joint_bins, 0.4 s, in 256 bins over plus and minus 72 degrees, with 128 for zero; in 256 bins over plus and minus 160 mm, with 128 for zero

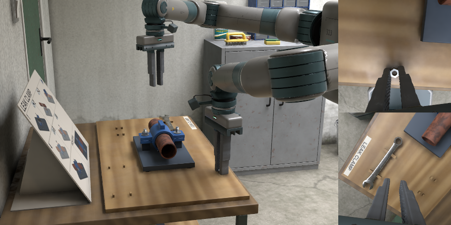R joints 95 57 -86 100 -85 98 110, 596 -373 984, -1 0 -100, 91 40 0, 20. L joints 90 24 -103 115 -96 77 100, 504 54 826, 0 0 -100, 15 -99 0, 16. Torso joints 656. Base. Camera 918 1166 1342, -22 -93 -29, -97 23 -1

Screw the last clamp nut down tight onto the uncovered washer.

128 128 128 128 128 128 128 40 130 128 130 129 131 130 129 0 128 128 128 128
